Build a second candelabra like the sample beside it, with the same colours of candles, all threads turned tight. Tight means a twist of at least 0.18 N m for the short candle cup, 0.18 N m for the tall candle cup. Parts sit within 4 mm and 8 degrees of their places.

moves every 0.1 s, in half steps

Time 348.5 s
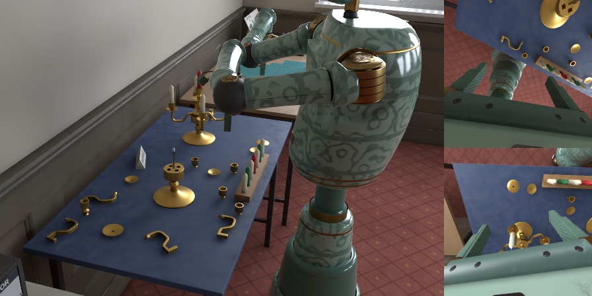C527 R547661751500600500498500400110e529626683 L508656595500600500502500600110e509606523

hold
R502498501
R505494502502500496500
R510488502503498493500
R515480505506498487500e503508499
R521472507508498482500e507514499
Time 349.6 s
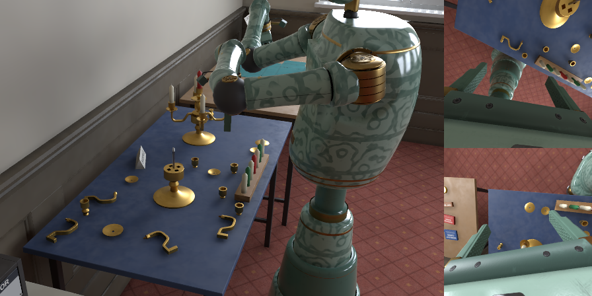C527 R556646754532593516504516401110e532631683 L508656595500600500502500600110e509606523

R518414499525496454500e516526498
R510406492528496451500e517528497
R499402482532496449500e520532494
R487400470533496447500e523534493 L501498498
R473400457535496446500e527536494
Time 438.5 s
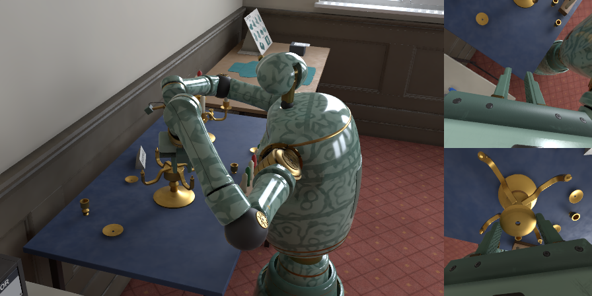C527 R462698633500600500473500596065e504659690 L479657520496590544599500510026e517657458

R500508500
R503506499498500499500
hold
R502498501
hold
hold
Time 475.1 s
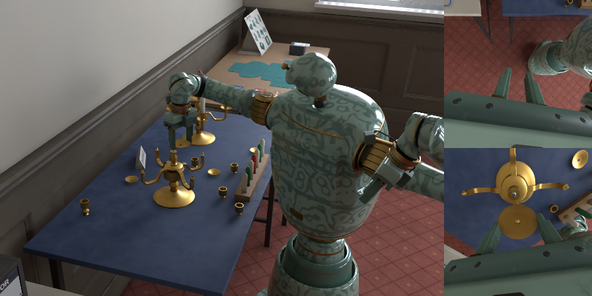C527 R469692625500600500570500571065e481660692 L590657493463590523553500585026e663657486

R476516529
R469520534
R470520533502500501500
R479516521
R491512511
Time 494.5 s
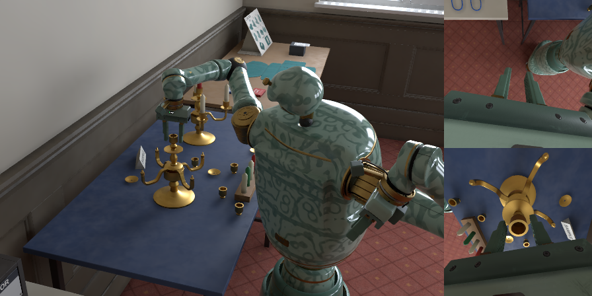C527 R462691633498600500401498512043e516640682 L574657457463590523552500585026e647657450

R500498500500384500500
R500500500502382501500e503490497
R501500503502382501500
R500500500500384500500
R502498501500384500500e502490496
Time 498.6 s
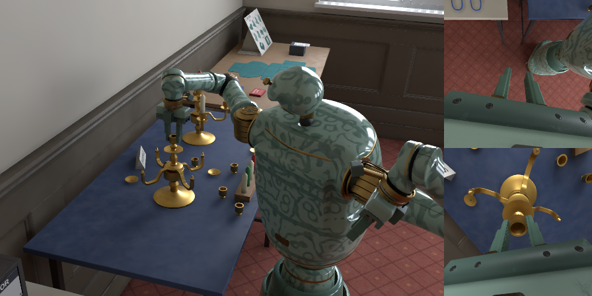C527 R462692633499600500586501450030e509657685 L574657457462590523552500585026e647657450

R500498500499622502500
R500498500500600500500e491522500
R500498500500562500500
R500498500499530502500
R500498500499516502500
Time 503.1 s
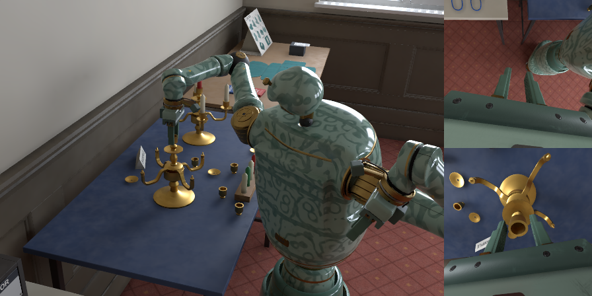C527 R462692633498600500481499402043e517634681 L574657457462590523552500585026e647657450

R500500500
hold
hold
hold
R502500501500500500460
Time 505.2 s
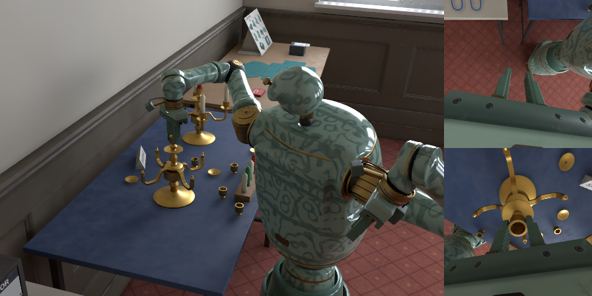C527 R462692633499600500448499586030e514643683 L574657457463590523552500585026e647657450

R500498500497620501500e496522505
R500498500497622501500
R500498500497622501500
R500498500497622501500e492526503
R500498500497620501500
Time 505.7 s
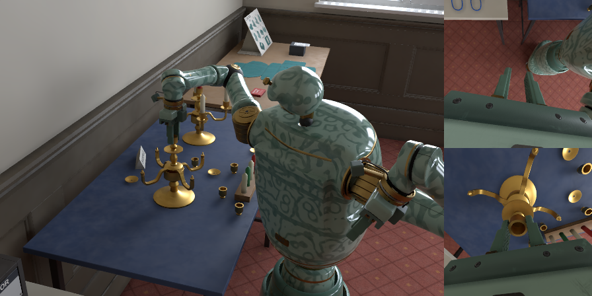C527 R462692633499600500552500586030e512648684 L574657457462590523552500585026e647656450

R500498500497622501500
R500498500497622501500e493522501
R500498500497622501500
R500498500497620501500e493528501
R500498500499620502500
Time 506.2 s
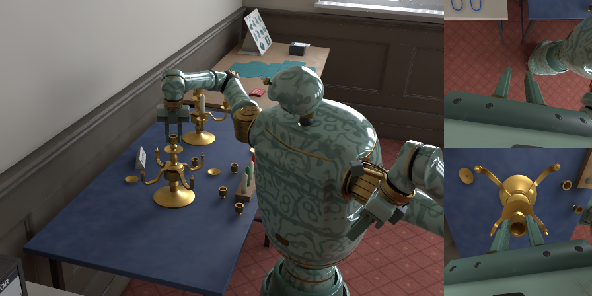C527 R462692633499600500600501493030e510654684 L574657457463590523552500585026e647657450

R500498500499620502500
R500498500499622502500e489526500
R500498500499622502500
R500498500499600502500
R500498500499562502500
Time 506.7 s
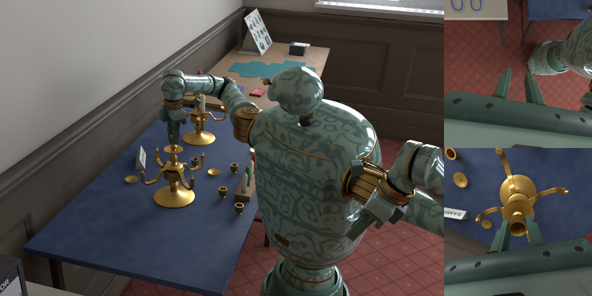C527 R462692633499600500545500410030e507660684 L574657457463590523552500585026e647657450

R500498500499530502500
R500498500499516502500
R500498500499510502500
hold
hold
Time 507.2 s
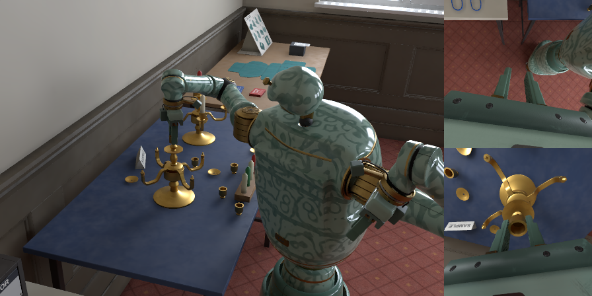C527 R462692633499600500529500404030e507661684 L574657457463590523552500585026e647657450

R500498500499500502513
hold
hold
hold
R500500500500492500500
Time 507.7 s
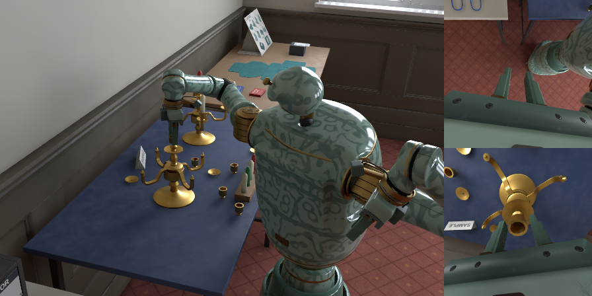C527 R462692633498600500529500404043e508661684 L574657457462590523552500585026e647657450

R500500500500454500500
R502498501500412500500e506486501
R502498501502390501500
R500498500502386501500
R500500500503384499500e508478501
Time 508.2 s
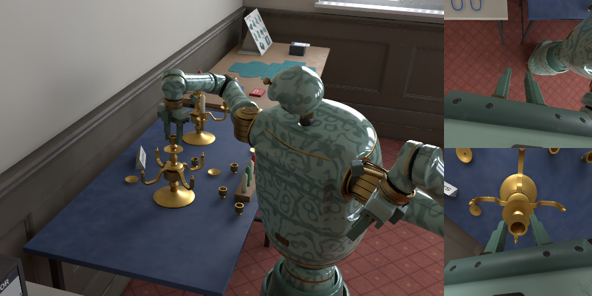C527 R462692633498600500585501448043e509657685 L574657457463590523552500585026e647656450

R500500500500384500500
R502500501500386500500
R501498503502386501500e507480499
R500498500502386501500
R500498500500384500500
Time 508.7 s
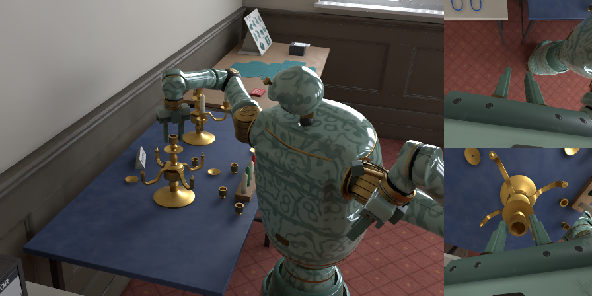C527 R462692633499600500588501547043e511651684 L574657457462590523552500585026e647656450

R502500501500384500500e508480497
R502498501502386501500
R500498500502386501500e505484498
R500500500500386500500
R499500502500384500500
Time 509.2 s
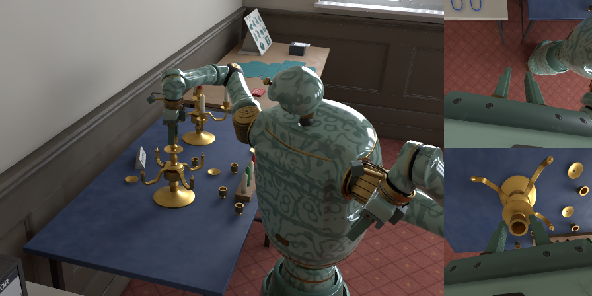C527 R462692633499600500504500600043e513646684 L574657457463590523552500585026e647657450

R501500503502386501500e508482497
R502498501502384501500
R500498500500384500500e505486498
R500500500500386500500
R500500500500386500500e506488496
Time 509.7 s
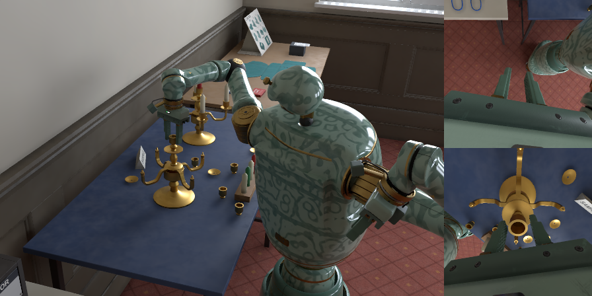C527 R462692633498600500416499554043e515641683 L574657457463590523552500585026e647656450

R502500501500384500500
R500500500502384501500e503488497
R500498500502386501500
R502498501500386500500
R502500501500386500500e504490495
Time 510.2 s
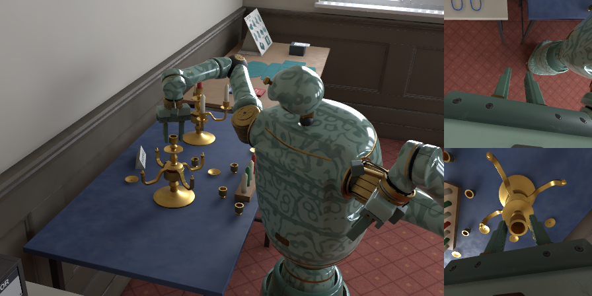C527 R462692633498600500410498456043e516637682 L574657457463590523552500585026e648656450

R500500500502384501500
R500500500502384501500
R502498501501392498500e502490496
R502498501500432500500
R500500500500474500500
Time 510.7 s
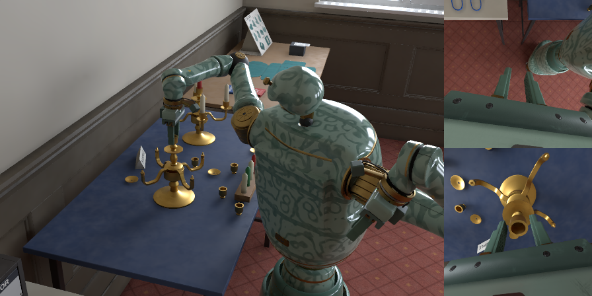C527 R462692633498600499481499402043e517635681 L574657457462590523552500585026e647657450

hold
hold
R500498500500500500460
R500500500500500500460
R500500500500500500462
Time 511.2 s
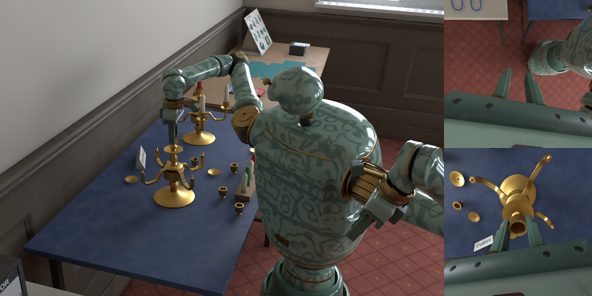C527 R462692633499600500483499401030e517635681 L574657457462590523552500585026e647657450

hold
R500500500500508500500
R500500500500548500500
R499500502500592500500e498510504
R499500502498614499500
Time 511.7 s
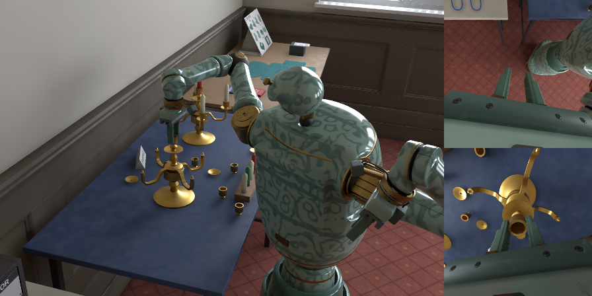C527 R462692633499600500452499412030e517635681 L574657457462590523552500585026e647657450

R499500502498620499500e496516505
R500500500497620501500
R500500500497620501500
R500500500497620501500e498518505
R499500502497618501500
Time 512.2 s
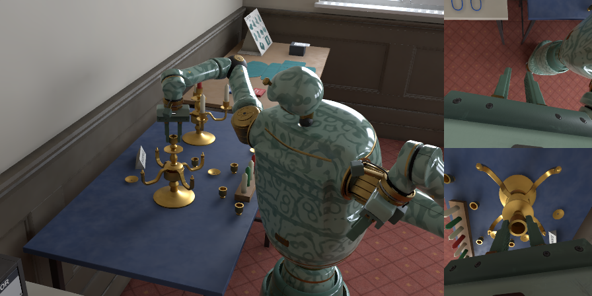C527 R462692633499600500400499501030e515639682 L574657457462590523552500585026e647657450

R499500502497618501500e497520507
R500500500499620502500
R500500500499620502500e496520505
R500500500499620502500
R500500500499620502500e498522505
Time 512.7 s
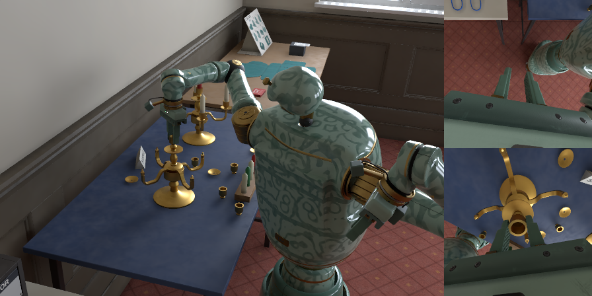C527 R462692633499600500453500588030e514643683 L574657457463590523552500585026e647657450

R500500500499620502500
R500500500499620502500e495524506
R500500500499620502500
R500500500499620502500
R500500500499620502500e493520501
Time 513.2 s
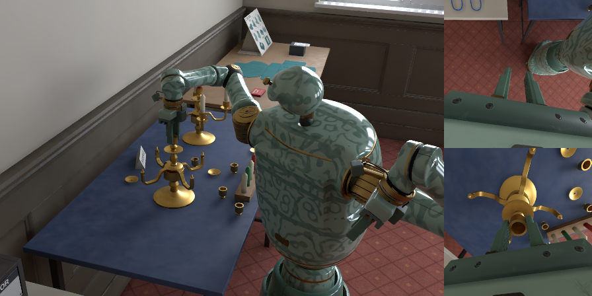C527 R462692633499600500556500583030e512648684 L574657457463590523552500585026e647657450

R500500500497620501500
R500500500497618501500e494528504
R500500500497620501500
R500500500497620501500
R500500500499620502500e493526501
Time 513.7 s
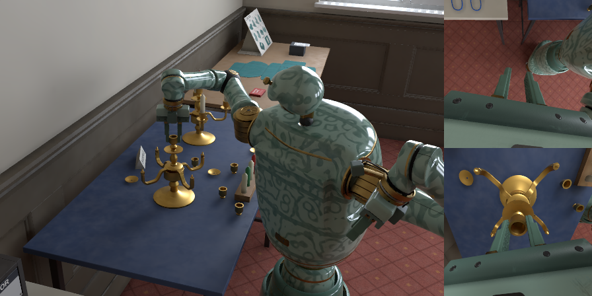C527 R462692633499600500600501491030e510654684 L574657457462590523552500585026e647656450

R498498499499620502500
R498498499499622502500
R500498500499618502500e493528501
R500500500499584502500
R500500500499546502500
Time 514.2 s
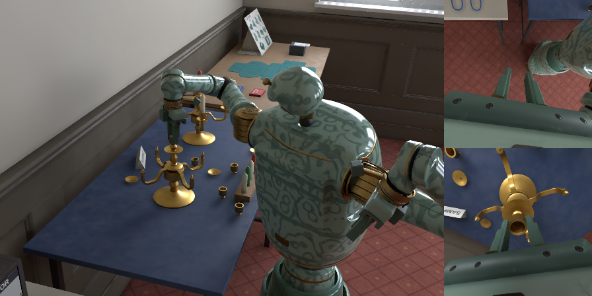C527 R462692633499600499549500413030e508660684 L574657457463590523552500585026e647657450

R502500501499524502500
R502500501500516500500
R502500501500510500500
hold
hold
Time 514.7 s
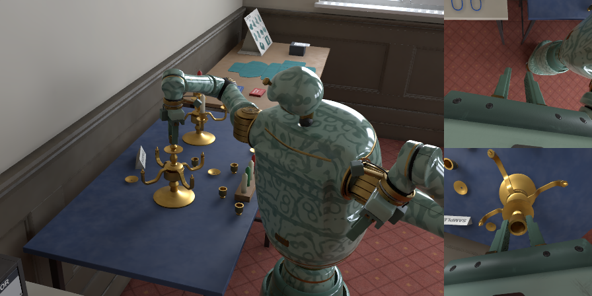C527 R462692633498600499538500408030e508661684 L574657457463590523552500585026e647657450

R500500500500502500518
hold
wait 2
R502498501
hold
hold
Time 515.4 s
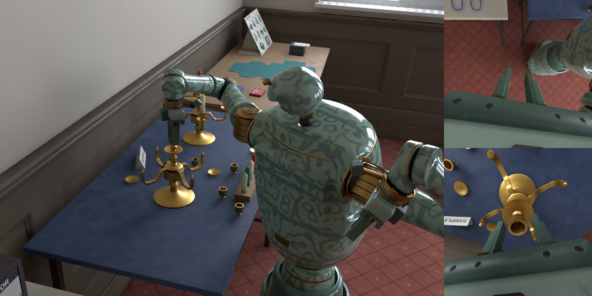C527 R462692633498600499537500407048e508661684 L574657457462590523552500585026e647657450

hold
R500470500
R497440501500500500526
R483418508499498502500
R464420517498496505500
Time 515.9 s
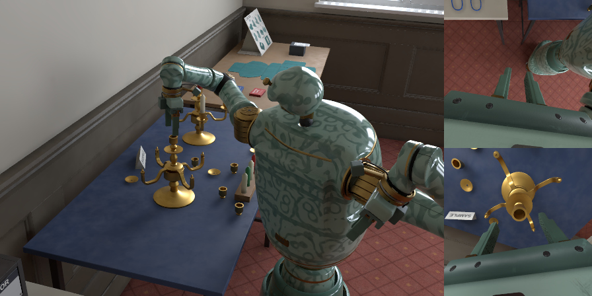C527 R460679634497600499538500408074e506656683 L574657457462590523552500585026e647657450

R434460530498494505500
R409510540498494505500
R404556542498494504500e476522496
R413582542501494503500e476530496
R425596539502494501500e480528495
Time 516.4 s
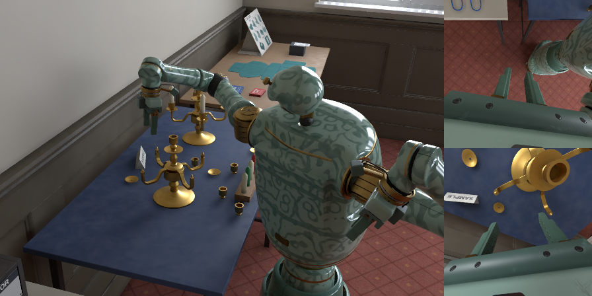C527 R438688644495600497543500410074e500655682 L574657457463590523552500585026e647656450

R436602539503496499500e481522494
R442606537503496499500e481524494
R446610537503496499500e477522492
R453612536503496499500e476518489
R457616538503496499500e471518487
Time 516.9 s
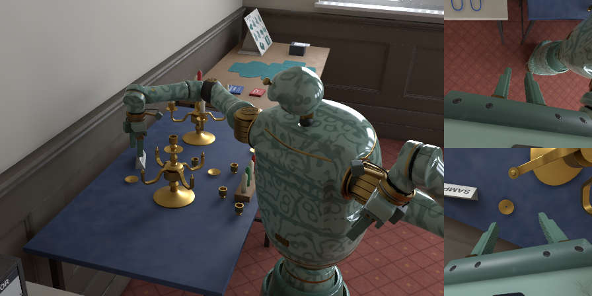C527 R425717654498600499546500411074e494661679 L574657457462590523552500585026e647657450

R460616535503496497500e468516483
R466608533e464512482
R474592528503498499500e466516483
R481566522501498498500
R490538513
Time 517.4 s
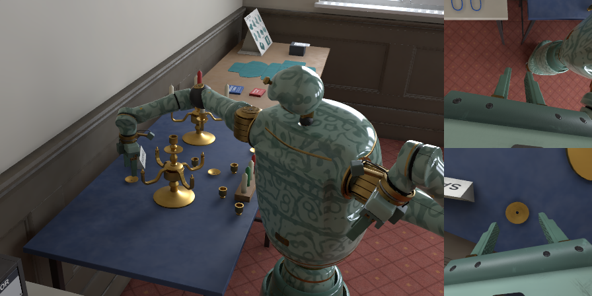C527 R417740661501600500548499412074e485665675 L574657457463590523552500585026e648656450

hold
hold
hold
R502526501
R503552499
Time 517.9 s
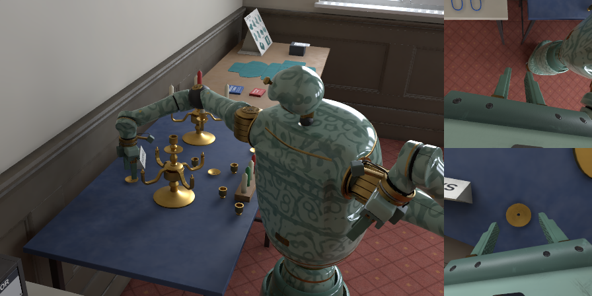C527 R417744661500600500548500412074e484665674 L574657457462590523552500585026e648656450

R503552499
R502534501499500502500
R502516501
hold
hold
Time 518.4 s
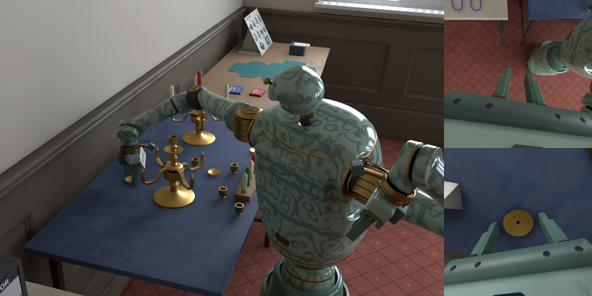C527 R417750660499600500548500412075e482665673 L574657457462590523552500585026e648656450

R500502500500500500460
R500502500500500500460
R500502500500500500460
R500502500500500500490
R500502500500500500490
R500502500500500500490
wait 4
R500476500
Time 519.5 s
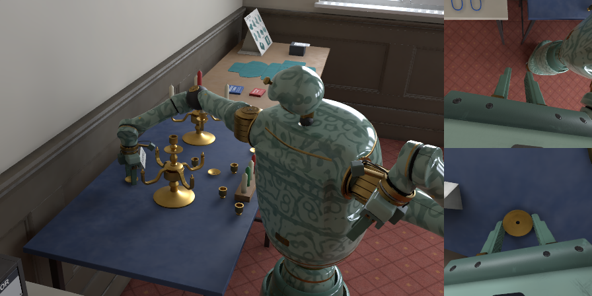C527 R418750660500600500548500412051e482665673 L574657457462590523552500585026e648656450

R502448501
R514420498501500498500
R527404493
R543392488
R553388484501500498500e549486527
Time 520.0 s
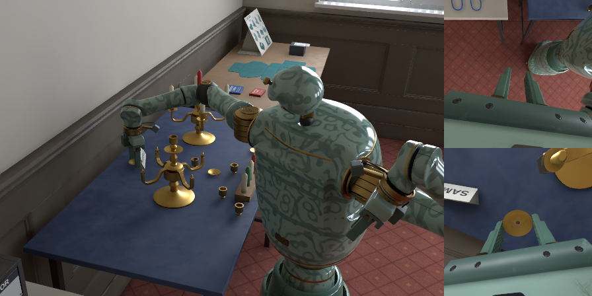C527 R424727659500600500548501412051e491662678 L574657457463590523552500585026e648656450

R560392483500500496500e547484521
R560398483e541482516
R550416485
R536436488
R522466495
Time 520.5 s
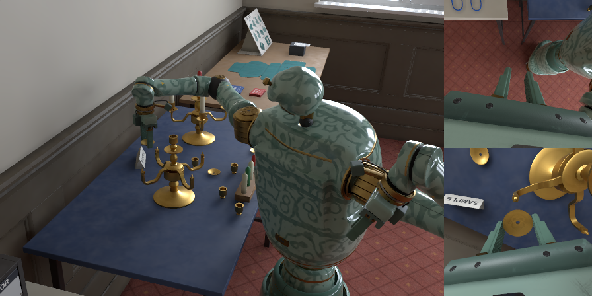C527 R436706655501600500548500412051e501658682 L574657457462590523552500585026e647657450

R508488497
R501498498501500498500
hold
hold
R516510509
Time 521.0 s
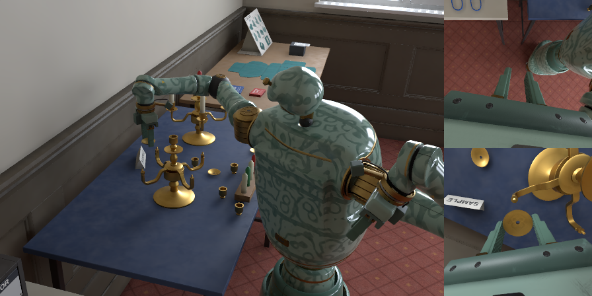C527 R437705655502600501548500412051e501657682 L574657457463590523552500585026e647657450

R530518516
R537520519
R534520517
R521518512
R508512506
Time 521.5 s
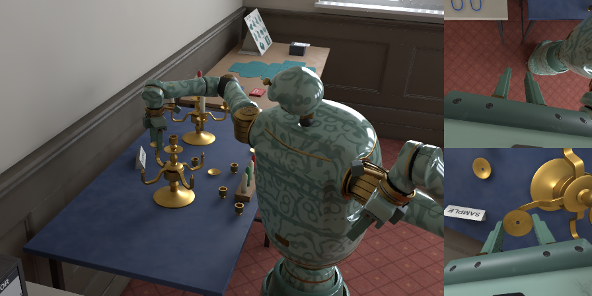C527 R444711659502600501548500412051e510658685 L574657457462590523552500585026e647657450

R502510501
R500510500
hold
hold
hold
R500504500
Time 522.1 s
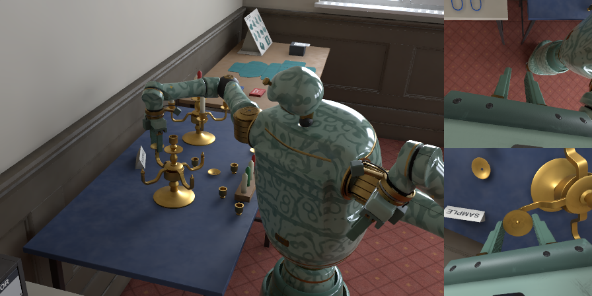C527 R444712659502600501548500412051e510659685 L574657457463590523552500585026e647657450

R502510501
R502508501
hold
hold
R500500500501500498518
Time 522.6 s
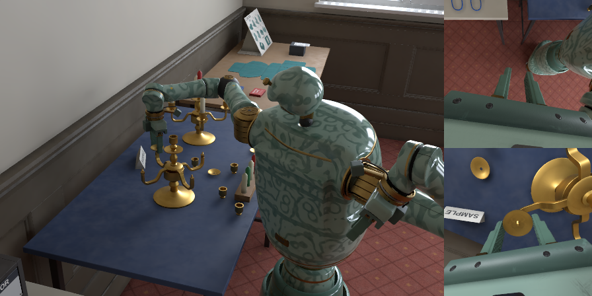C527 R444714659502600501548500412051e510659685 L574657457462590523552500585026e647657450

hold
hold
hold
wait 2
R500472500e502498501
R504448506500498500505e504488500
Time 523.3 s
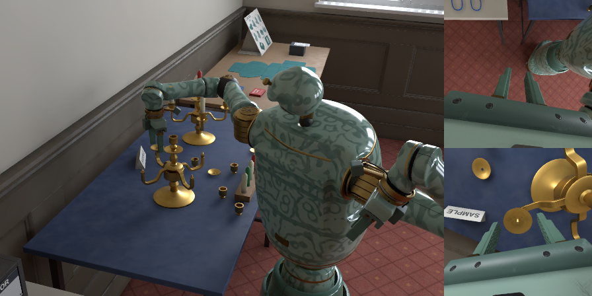C527 R444710659502600501548500412069e509659685 L574657457463590523552500585026e647657450

R516456527500484500500e524482504
R531488553500468500500e547484508
R536532571500456500500e561496510
R538568576500452500500e558510508
R533588572499454502500e548522506
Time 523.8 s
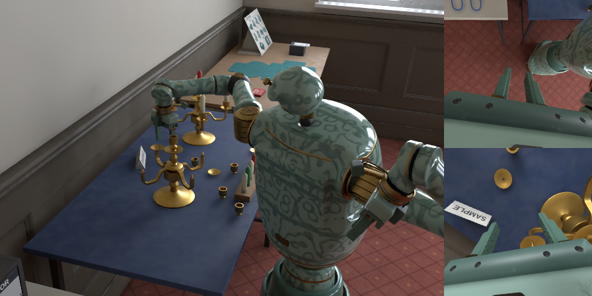C527 R452716674502600502574500433074e520657686 L574657457462590523552500585026e647657450

R531596569499460502500e538528504
R529596563499464502500e528530502
R526590560499470502500e526530501
R524574550499476502500e515528500
R518554539499484502500
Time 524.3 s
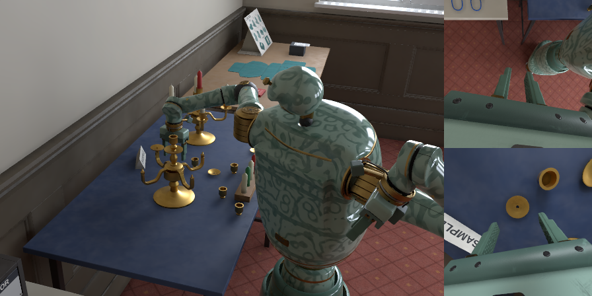C527 R459739689500600500590500456074e528664687 L574657457462590523552500585026e647657450

R510528522500492500500
hold
R500500500
hold
R501504498
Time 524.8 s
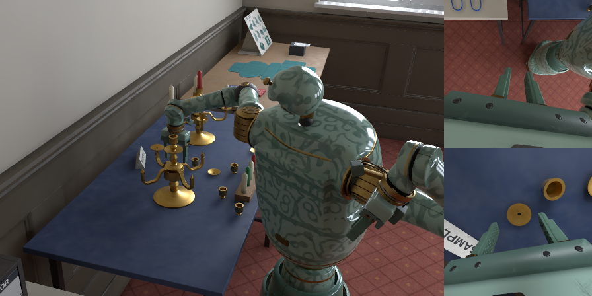C527 R459741690500600500591500458074e528666687 L574657457462590523552500585026e647657450

R501526498499500502500
R502548496
R501548498
R502534501
R502516501
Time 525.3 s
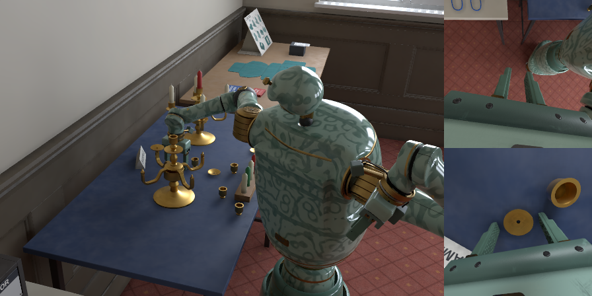C527 R460751690499600500591500458074e527670687 L574657457462590523552500585026e647657450

hold
hold
R500502500500500500460
R500502500500500500460
R500502500500500500460
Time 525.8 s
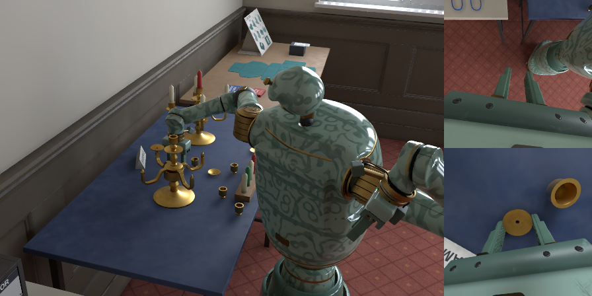C527 R460750690500600500591500458049e527670687 L574657457462590523552500585026e647657450

R500502500500500500490
R500502500500500500490
R500502500500500500490
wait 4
R500476500e506494501
R498446499e508478501
R491414491505494498500e499456502
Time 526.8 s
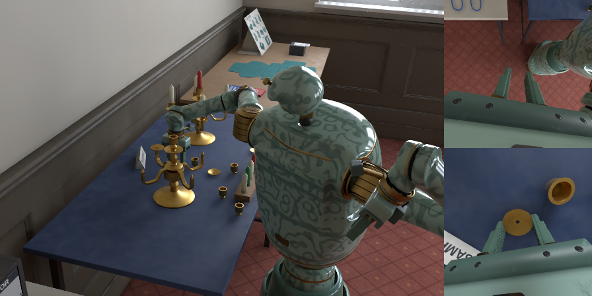C527 R459745690499600500591501458049e528668687 L574657457463590523552500585026e647657450

R481396483511488494500e482440501
R468386473517484492500e466430498
R461386465519482491500e452432494
R456390452521478492500
R455398440520474494500
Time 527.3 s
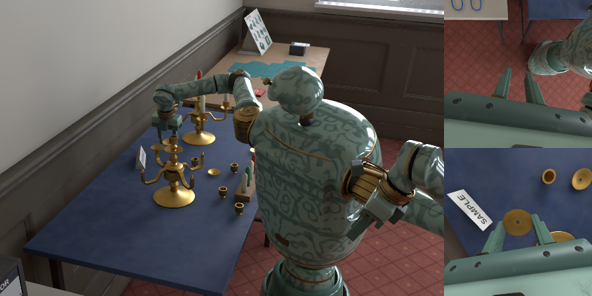C527 R451717682504599515596501472049e519652686 L574657457463590523552500585026e647656450

R452410426520472496500
R450424412517470497500
R452446397512470497500e421486475
R458468384507470499500
R466490375500470500500
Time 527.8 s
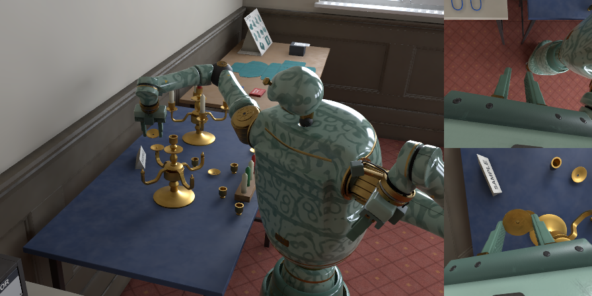C527 R439700659501596529600500497049e500644680 L574657457463590523552500585026e647657450

R475506370494472499500
R485516368487474499500
R495520366481476498500
R505520366476478496500
R513518370470480493500
